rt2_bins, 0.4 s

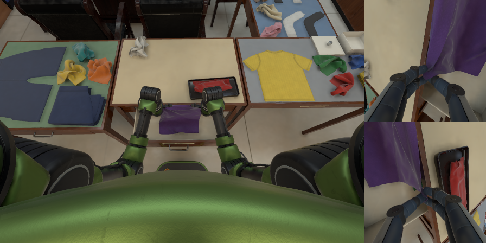R 504 -131 829, 53 0 -85, 85 -9 53, 0, tips 0 -5 146, 12 4 147, -12 3 147. L 503 138 830, 53 0 -85, -85 -9 -53, 0, tips 0 6 145, 12 -4 148, -12 -1 147. Base. Head 0 69. Camera 90 0 1638, 36 0 -93, 0 -100 0

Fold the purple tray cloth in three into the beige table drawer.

0 104 128 119 128 139 128 255 128 128 128 128 128 128 128 128 128 104 128 119 128 138 128 255 128 128 128 128 128 128 128 128 128 128 128 128 128 128
